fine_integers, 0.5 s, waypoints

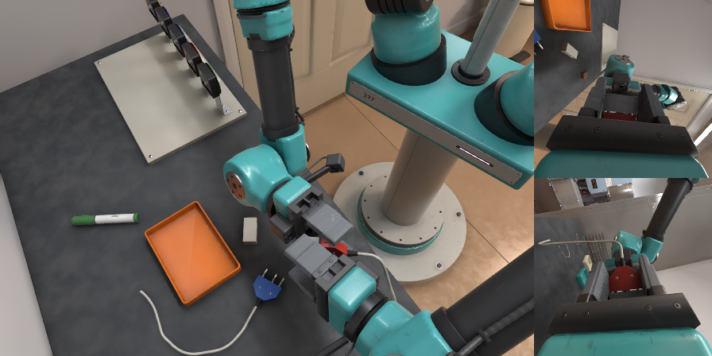R 616 59 191, 10 98 19, -8 -18 98, 47. L 668 38 192, -9 -98 -17, -9 -17 98, 50. Camera 810 152 720, -34 -39 -86, -67 74 -7
61566,5909,19126,329,19198,23248,4725,66775,3775,19195,17389,-1418,-82,4965

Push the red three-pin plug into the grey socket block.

62407,4663,18987,481,19119,23187,3732,66544,4233,19305,17380,-1524,-219,3969
